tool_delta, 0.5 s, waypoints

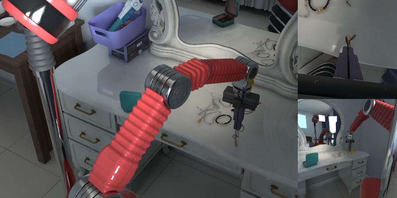R 310 1155 1281, 0 100 0, 86 0 -51, 1. Camera 2037, -2 62 79, 100 4 0

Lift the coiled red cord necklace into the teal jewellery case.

R499500463500500500499
